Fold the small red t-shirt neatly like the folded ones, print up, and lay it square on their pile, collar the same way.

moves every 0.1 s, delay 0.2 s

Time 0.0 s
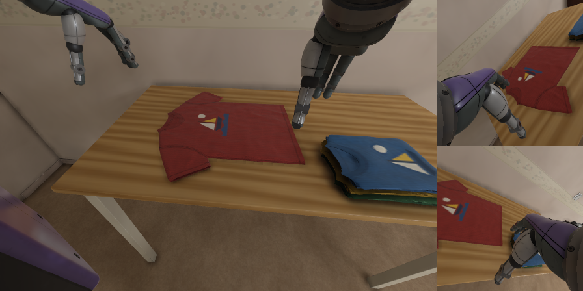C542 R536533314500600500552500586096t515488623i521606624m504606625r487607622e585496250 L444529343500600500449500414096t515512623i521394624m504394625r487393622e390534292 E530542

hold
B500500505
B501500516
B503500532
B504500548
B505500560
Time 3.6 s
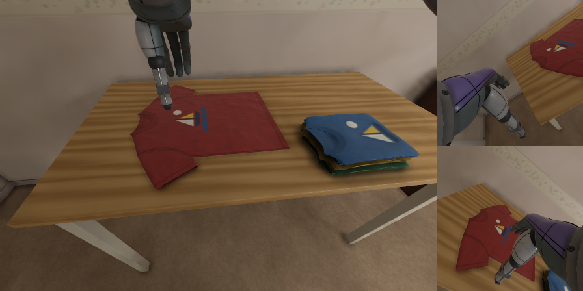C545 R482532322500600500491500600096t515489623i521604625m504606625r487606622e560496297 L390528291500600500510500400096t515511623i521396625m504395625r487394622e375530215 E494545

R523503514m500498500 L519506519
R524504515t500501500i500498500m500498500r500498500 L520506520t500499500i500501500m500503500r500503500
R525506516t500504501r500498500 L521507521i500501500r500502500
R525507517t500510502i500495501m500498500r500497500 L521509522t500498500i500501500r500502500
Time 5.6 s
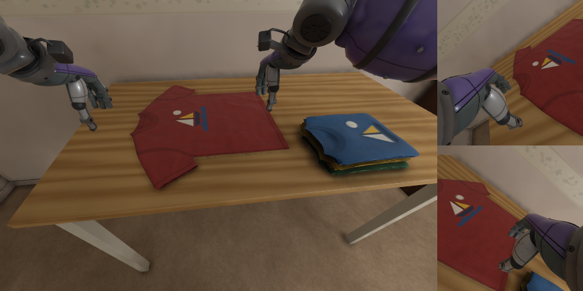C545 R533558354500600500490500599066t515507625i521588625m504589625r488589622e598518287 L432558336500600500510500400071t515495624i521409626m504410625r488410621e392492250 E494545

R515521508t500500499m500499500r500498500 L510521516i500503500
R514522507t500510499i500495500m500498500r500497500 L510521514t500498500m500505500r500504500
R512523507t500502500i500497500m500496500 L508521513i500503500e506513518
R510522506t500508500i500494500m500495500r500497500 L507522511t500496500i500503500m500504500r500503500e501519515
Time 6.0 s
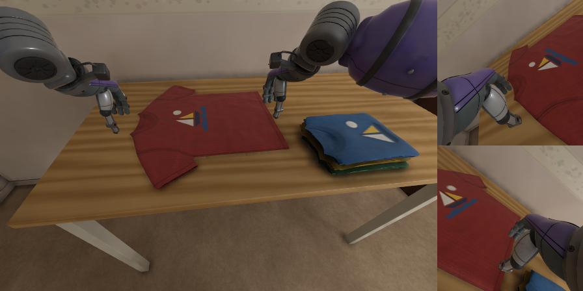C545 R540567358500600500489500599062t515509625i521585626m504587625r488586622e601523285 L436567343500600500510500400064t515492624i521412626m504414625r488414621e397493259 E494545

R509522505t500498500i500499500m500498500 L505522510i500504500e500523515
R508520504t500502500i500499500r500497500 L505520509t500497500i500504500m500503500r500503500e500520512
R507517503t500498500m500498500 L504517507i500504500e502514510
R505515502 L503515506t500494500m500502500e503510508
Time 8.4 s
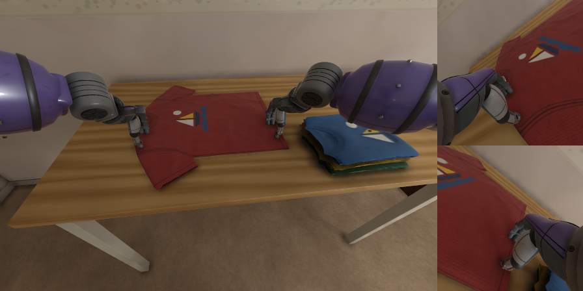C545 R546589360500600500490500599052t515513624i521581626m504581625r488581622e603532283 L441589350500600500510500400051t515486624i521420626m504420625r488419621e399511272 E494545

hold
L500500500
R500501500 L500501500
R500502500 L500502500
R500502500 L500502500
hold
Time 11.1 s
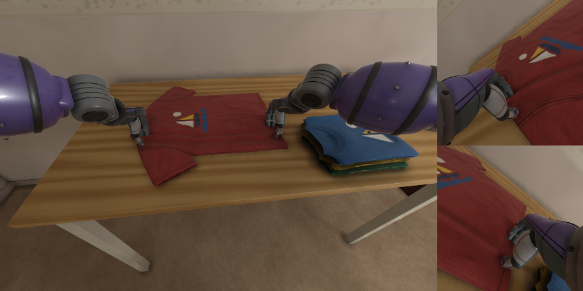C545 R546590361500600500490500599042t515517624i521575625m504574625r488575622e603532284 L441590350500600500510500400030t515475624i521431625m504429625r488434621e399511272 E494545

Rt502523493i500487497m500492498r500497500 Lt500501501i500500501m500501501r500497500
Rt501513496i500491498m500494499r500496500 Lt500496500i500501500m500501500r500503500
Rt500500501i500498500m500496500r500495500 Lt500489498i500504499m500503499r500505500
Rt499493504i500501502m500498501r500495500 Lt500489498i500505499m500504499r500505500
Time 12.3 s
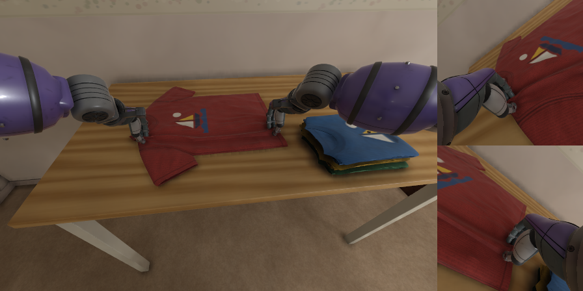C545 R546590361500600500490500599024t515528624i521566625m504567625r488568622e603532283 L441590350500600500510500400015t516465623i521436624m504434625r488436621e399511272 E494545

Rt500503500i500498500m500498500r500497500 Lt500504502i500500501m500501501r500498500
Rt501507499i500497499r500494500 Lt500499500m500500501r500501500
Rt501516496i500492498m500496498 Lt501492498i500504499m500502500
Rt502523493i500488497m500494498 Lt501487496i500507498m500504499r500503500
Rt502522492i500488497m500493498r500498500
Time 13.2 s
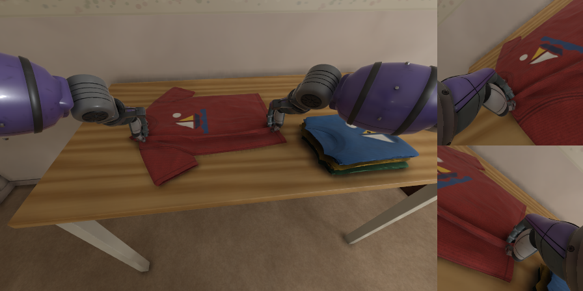C545 R546590360500600500490500599000t516545620i521559624m504561623r488561622e603532283 L441590350500600500510500400003t516458621i521441624m504437624r488439622e399511272 E494545

Rt503520490i499484494m501493498r500498500 Lt502481490i499514494m500507497r500502500
Rt503523487i499481492m501492497r500497500 Lt503476487i499517493m500509497r500502500
Rt503525486i499480492m500491497 Lt504473484i499520491m500510496
Rt504526485i500478491r500498500 Lt504472483i499521491
Rt504528483i500477490m500490496 Lt504471483i500522491m501510496r500501500
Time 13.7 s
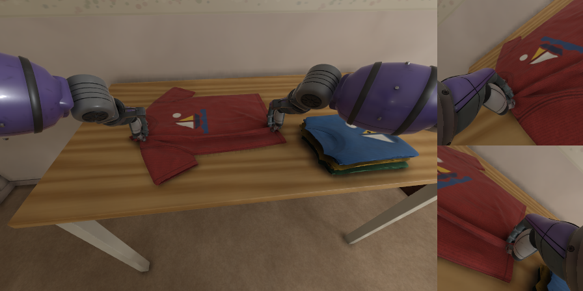C545 R546590361500600500490500599000t516546620i520559624m505558624r488557622e603532283 L441590350500600500510500400000t516455621i521440624m504439624r488442622e399511272 E494545

Rt505529483r500498500
Ri504476490m501490496 Lt505470482i501523490m501511496r500501500
Li497524489m500512495r500502500
Rt506530482i503475489m501489495r500499500 Li494523490
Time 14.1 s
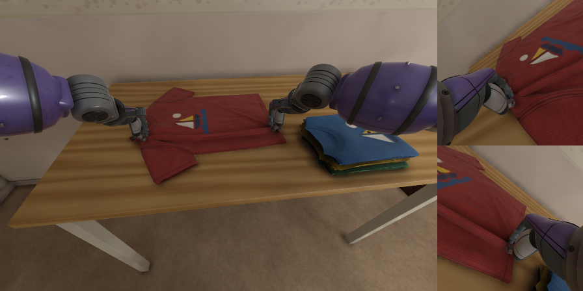C545 R546590361500600500490500599000t514546620i516559625m504557624r488555622e603532283 L441590350500600500510500400000t517455621i523440625m505440624r488443622e399511272 E494545

Rr500499500 Lt502469481
hold
Rr500499500 Li496523489r500501500
Ri501475488 Lm501513494
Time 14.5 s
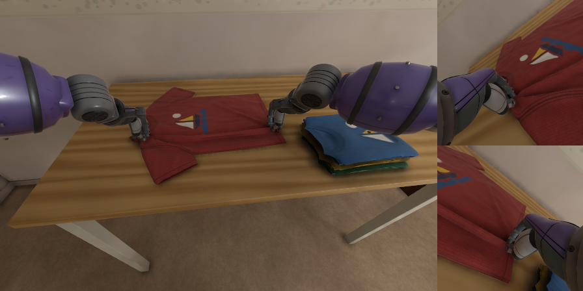C545 R546590361500600500490500599000t516546621i519559625m504556624r488553622e603532283 L441590350500600500510500400000t517455621i524441625m504440625r488445622e399511272 E494545

Li497524489
hold
Rm500490495
hold
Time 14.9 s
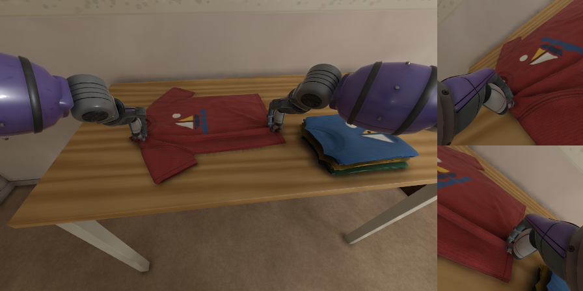C545 R546590361500600500490500599000t517546621i521559625m504556624r488553622e603532283 L441590350500600500510500400000t515455621i519440625m505440625r488446622e399511272 E494545

hold
R500497501t504530481i498475488 L500497502
R500493503 L500493503
R500489505 L499489505
R500487506 L499487505t505469481
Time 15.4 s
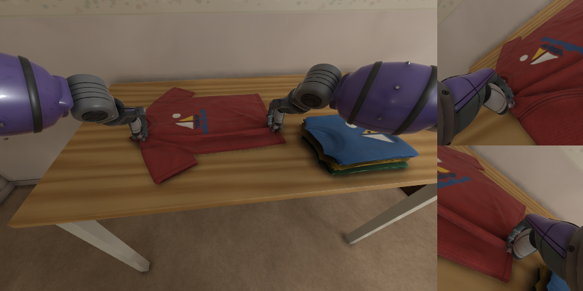C545 R546589361500600500490500599000t517546621i522559625m503555624r488553622e603532283 L441589350500600500510500400000t515455621i520440625m505440625r488446622e399511272 E494545

R500485506r500499500 L499485506
R499484506 L499484506
R499482507 L498482507500499500500
R500482507 L498482506
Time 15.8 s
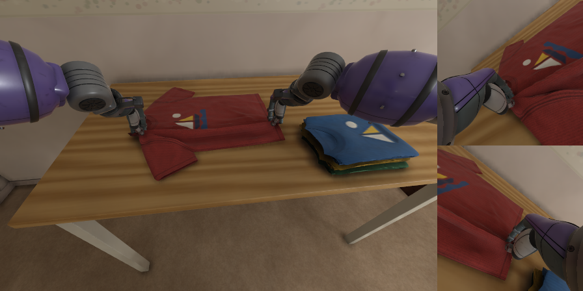C545 R547584363500600500490500599000t517546621i521559625m503554623r488553622e602530284 L441584352500600500510500400000t515455621i520440625m505440625r488446622e400509272 E494545

R500484506 L499483506
R500484507e496489503 L499483507
R500484506e496489503 L499485506
R500485506e497494502 L499486505
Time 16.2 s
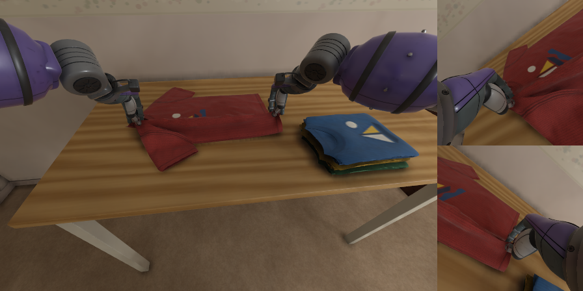C545 R546577366500600500490500599000t517546621i521559625m503554623r488552622e601528286 L440577355500600500511500401000t515455621i520440625m505440625r488446622e401505271 E494545

R500488504 L499489504
R500491504 L499490504
R500495502
R500498501
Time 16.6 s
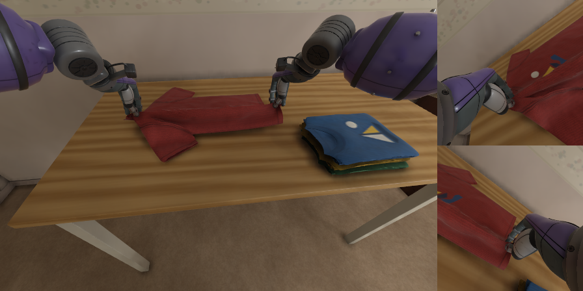C545 R546571368500600500490500599000t517546621i521559625m503554623r488552622e599525287 L440571357500600500510500401000t515455621i520440625m505440625r488446622e402503271 E494545

hold
L500500500
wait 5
R500496502 L499496502
R500492504 L499491504
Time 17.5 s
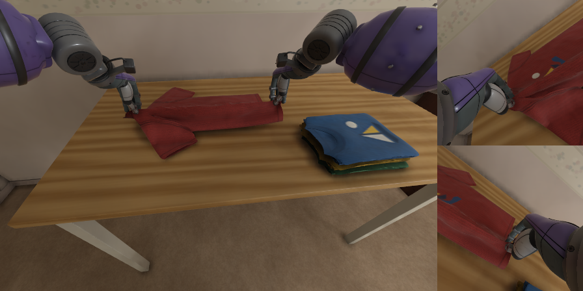C545 R546569369500600500490500599000t517546621i521559625m503554623r488552622e599524287 L440569358500600500511500401000t515455621i520440625m505440625r488446622e402503271 E494545

R500488505 L499487506
R500486506 L499486507
R499484508 L499485507
R499482509 L499483508
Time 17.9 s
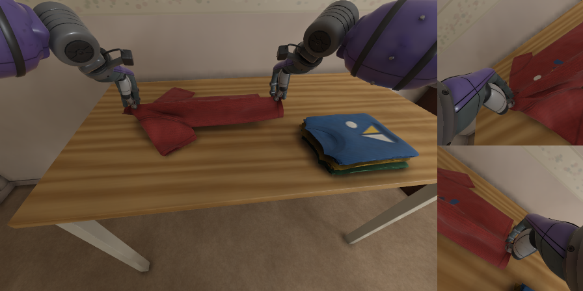C545 R546566370500600500490500599000t517546621i521559625m503554623r488552622e598523288 L440566359500600500511500401000t515455621i520440625m505440625r488446622e403502272 E494545

R499482508 L499482508
R500482508 L499481509
R499480509 L499480509
R499481510 L498481509
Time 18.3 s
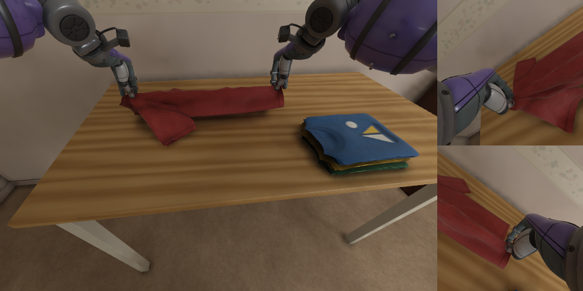C545 R546558374500600500490500599000t517546621i521559625m503554623r488552622e595520290 L439558363500600500511500401000t515455621i520440625m505440625r488446622e405500273 E494545

R499482509 L498482509
R500482508 L499483508
R500483507 L500484507e505501504
R499485507 L499484507e502507505
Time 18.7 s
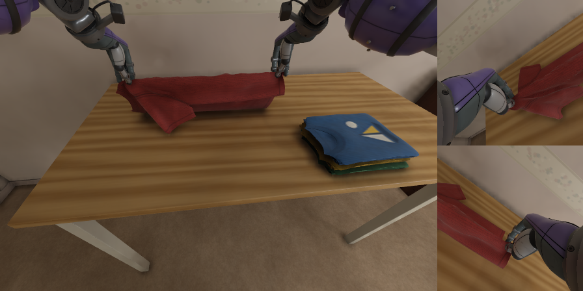C545 R546550378500600500490500599000t517546621i521559625m503554623r488552622e590517292 L439550367500600500510500401000t515455621i520440625m505440625r488446622e408498274 E494545

R499488506 L499487506e501511506
R500490505 L499491505e500510504
L499495503e500507503
R500497501
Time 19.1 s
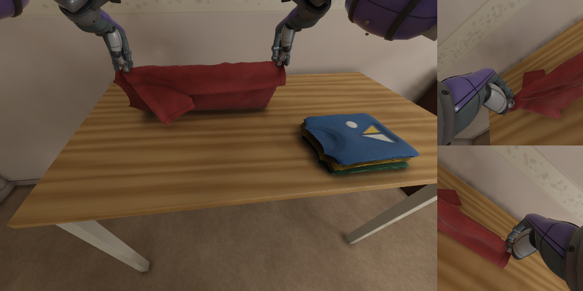C545 R545544380500600500490500599000t517546621i521559625m503554623r488552622e587514294 L438544369500600500511500401000t515455621i520440625m505440625r488446622e410500276 E494545

hold
R500500500
hold
hold
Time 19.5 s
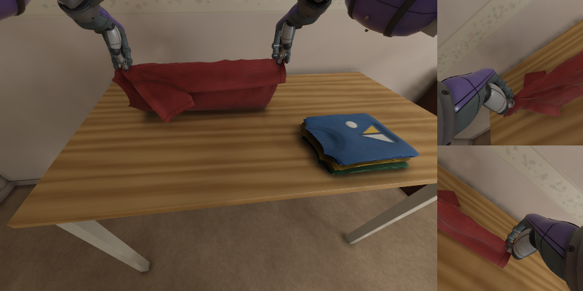C545 R545543381500600500490500599000t517546621i521559625m503554623r488552622e586514294 L438543370500600500511500401000t515455621i520440625m505440625r488446622e410502277 E494545

hold
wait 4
R501503499503500501500 L500503498503500500500
R501506496507499502500 L500506496507500501500
R501508494509499503500 L500508494509500501500
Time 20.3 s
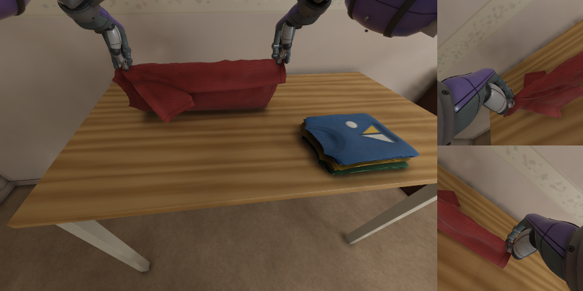C545 R545543381500600500490499599000t517546621i521559625m503554623r488552622e586514294 L438543370500600500511500401000t515455621i520440625m505440625r488446622e410502277 E494545

R501509494510499503500 L501508494510500501500
R501510493511499504500 L501510493511500501500
R502511492511498504500 L501511492512500501500
R502511492512498504500 L501511491513500501500
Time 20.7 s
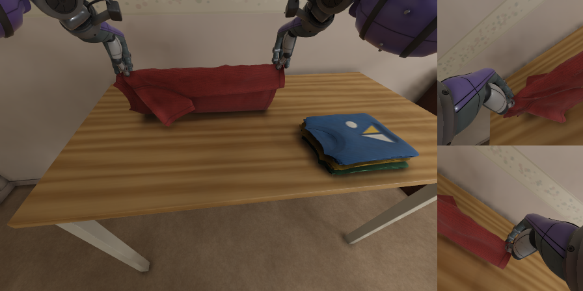C545 R545547379495598517488483598000t517546621i521559625m503554623r488552622e596519288 L439547368498599517510517402000t515454621i520440625m505440625r488446622e402503271 E494545

R501511491512498504500e521510482 L501511491513500502500
R501512490511499504500 L501513491511500501500
R502512490508499503500 L501512491508500501500
R502513490506499503500 L501513490506500501500
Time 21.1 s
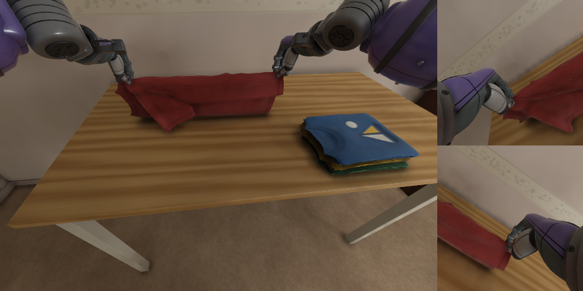C545 R546551376490594532487467594000t517547621i521559625m503554623r488552622e603523283 L439551365496594533510533406000t515454621i520440625m505440625r488446622e397506267 E494545

R501513489505499502500 L501512489505500500500
R501513488504499502500 L501513488505500500500
R502512488504499502500 L501513487505500501500
R502513487504499502500 L501513487504500501500
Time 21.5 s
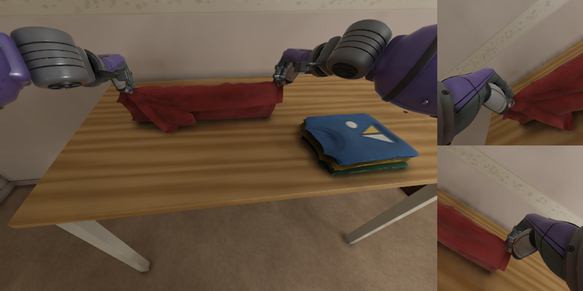C545 R546557372486590540487458590000t517547621i521559625m503554623r488552622e609527277 L439556361496591541510542410000t515454621i520440625m505440625r488446622e393510264 E494545

R502514487505499501500 L502514487504500500500
R502513487505499501500 L501514487505500500500
R502514487505499502500 L501515487505500501500
R501514487504499502500 L501514487504500501500
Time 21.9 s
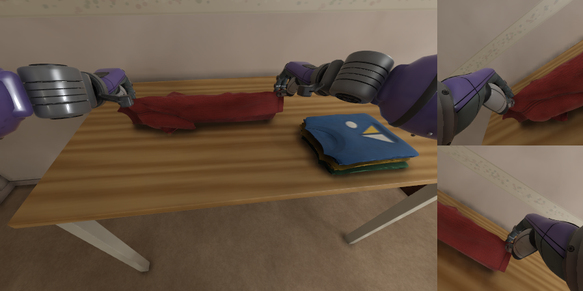C545 R547562367483587546487452587000t517547621i521559625m503554623r488552622e613531272 L440562356495588548509548413000t515454621i520440626m505440625r488446622e390515262 E494545

R501515487 L502515488503501500500
R502516488502500501500 L501516488503500500500
R501516489502500501500e504517490 L501516489
R500514491502499501500e502529489 L501513490501500500500
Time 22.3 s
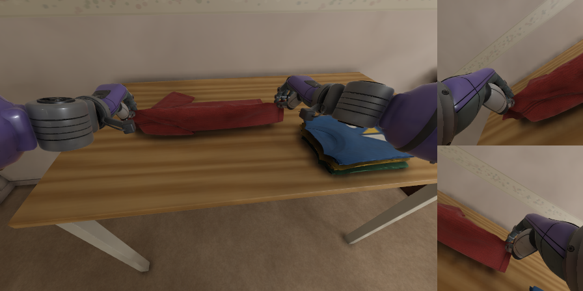C545 R547568361481584550487447584000t517547621i521559625m503554623r488552622e616535267 L440568350495585553509553416000t515454621i520440626m505440625r488446622e387520259 E494545

R501512492e499537488 L501511492501500500500
R501510493501500500500e498537487 L501510493502500500500
R501511491502500500500e495542484 L501512491
R502512490e493544480 L501512489502500501500
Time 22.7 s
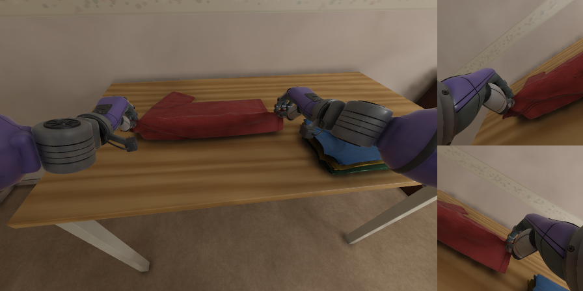C545 R547574357480583552487445582000t517547621i521559625m503554623r488552622e617549261 L441574346495583555509556417000t515454621i520440626m505440625r488446622e386524258 E494545

R503509493501500501500e494530484 L501507493
R503504497i498474488 L501503497
R501500500 L500501500
hold
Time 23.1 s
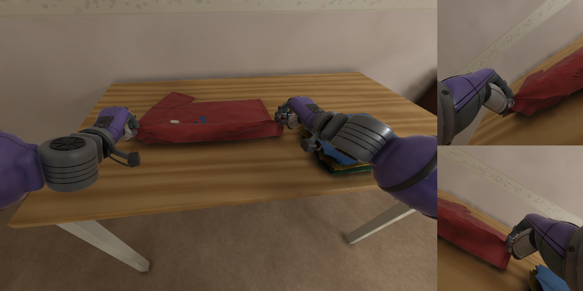C545 R548578354479582554487443581000t517547621i521559625m503554623r488552622e614561255 L441577343494582557508557418000t515454621i520440626m505440625r488446622e386526258 E494545

Rt504530482
Rm501491496
hold
Rt504531481i498473488
Rm502490495r500499500
hold
Ri498472487
hold
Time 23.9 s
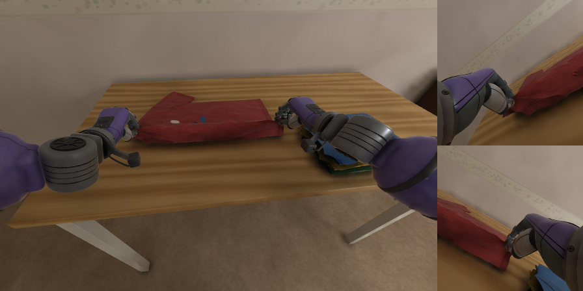C545 R548577354479582554487443581000t517547621i522559626m503554624r488552622e614561255 L441577343494582557508557418000t515454621i520440626m505440625r488446622e386526258 E494545

R500502498e499506497 L500502498
R501506493501500500500e496516490 L501506493
R501509488e494523484 L501509488
R501509486e493523482 L501509486
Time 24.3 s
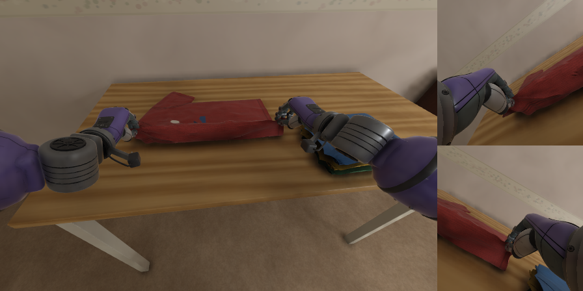C545 R548577354479582554487443581000t517547621i521559626m505554624r488551622e614562255 L441578343494582557508557418000t515454621i520440626m505440625r488446622e385526257 E494545

R502508487e493520483 L501508487
R502508487e494517483 L501508487
R502508487e494515483 L502508487e499499498
R501506487e494513484 L502506487e499498499
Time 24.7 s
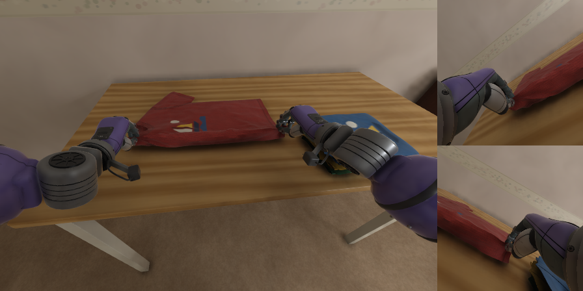C545 R549581348479581554487443581000t517547621i521559626m505554624r488551622e611573246 L442582337494582557508557418000t515454621i520440626m505440625r488446622e384529255 E494545

R501506487e494512485 L502505488e499501498
R501506489e495511486 L501506489e498504497
R501506490e496509487 L501506489e498504497
R501504490e496507488 L501505490e498503497
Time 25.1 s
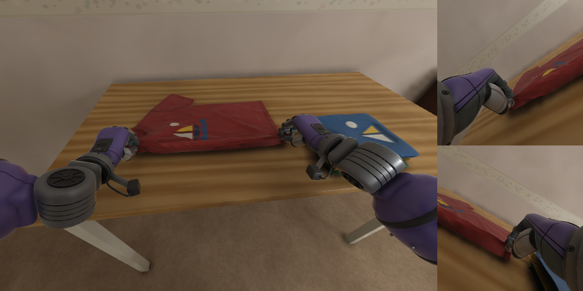C545 R549584343479581554487443581000t517547621i521559626m505554624r488551622e609577240 L442584332494582557508557418000t515454621i520440626m505440625r488446622e384529255 E494545

R502503491e496506489 L500504491e499502498
R501503493 L500503492e500500499
R500503494 L501503494e500500500
Le500498501
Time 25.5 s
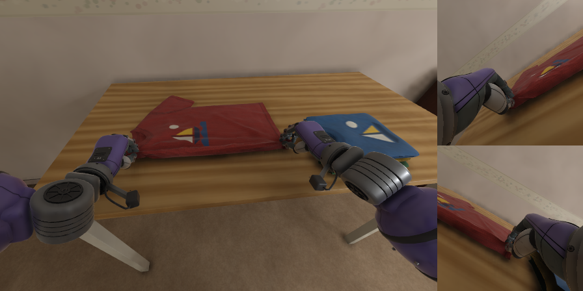C545 R550586339479581554487443581000t517547621i521559626m505554624r488551622e608580235 L443586328494582557508557418000t515454621i520440626m505440625r488446622e383530254 E494545

R500501499
hold
hold
hold
